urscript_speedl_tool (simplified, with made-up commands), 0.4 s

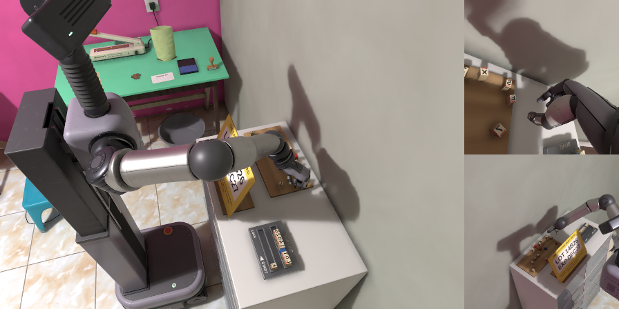R 196 821 565, -1 100 -1, 93 0 -36, 12, tips 13 22 104, 13 57 105, 5 36 62, -8 34 56. Base. Camera 899, -1 76 65, 100 2 0

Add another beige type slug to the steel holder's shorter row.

speedl(in_tool([0.142, 0.023, 0.015, -0.01, 0.00, -1.35]), a=5)
rq_move(217)
set_thumb([0.000, 0.000, 0.000])
set_index([0.000, 0.000, 0.000])
set_middle([0.000, 0.000, 0.000])
set_ring([0.000, 0.000, 0.000])
set_base([0.000, 0.000, 0.000])
